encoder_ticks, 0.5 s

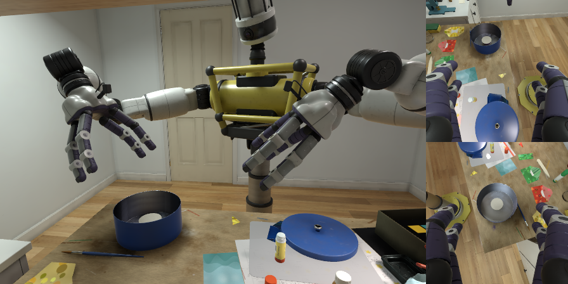R joints 80 36 -57 86 -75 92 -136, 752 -162 221, -7 56 -83, 99 13 1, 202, tips 29 -116 235, 29 116 235, -29 116 235, -29 -116 234. L joints 79 70 -64 129 -72 59 -106, 570 224 226, 23 -69 -69, -95 -31 -1, 202, tips 30 117 234, 29 -117 235, -29 -117 235, -29 117 235. Torso joints 507. Camera 1173 451 430, -82 -53 -24, -54 84 -2
2954,2456,1395,3032,1191,3097,505,202,29,-116,235,29,116,235,-29,116,235,-29,-116,234,2943,2848,1318,3512,1227,2720,844,202,30,117,234,29,-117,235,-29,-117,235,-29,117,235,507

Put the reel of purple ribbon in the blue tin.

2951,2459,1400,3026,1200,3097,500,202,29,-117,235,29,117,235,-29,117,234,-29,-117,234,2944,2847,1318,3511,1228,2722,843,202,30,117,234,29,-117,235,-29,-116,235,-29,116,235,507
